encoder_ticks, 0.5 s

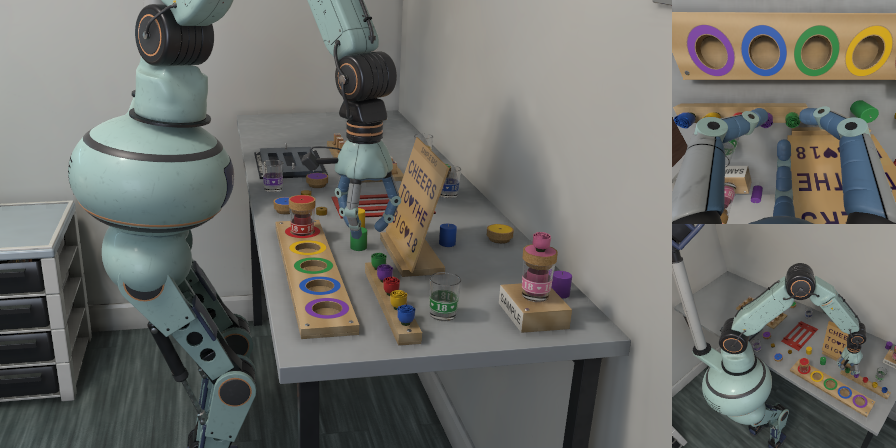R joints 53 39 101 10 36 -121, 286 -411 114, 0 1 -100, 50 87 1, 42, tips 0 -30 146, 25 14 146, -25 14 147. Torso joints 290. Base. Camera 41 -1601 594, 15 92 -37, 99 -16 1
2656,2490,3203,2162,2461,668,42,0,-30,146,25,14,146,-25,14,147,290,0,0,2048

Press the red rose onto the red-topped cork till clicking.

2679,2629,2967,2146,2554,669,43,0,-30,147,26,15,146,-25,15,147,290,0,0,2048
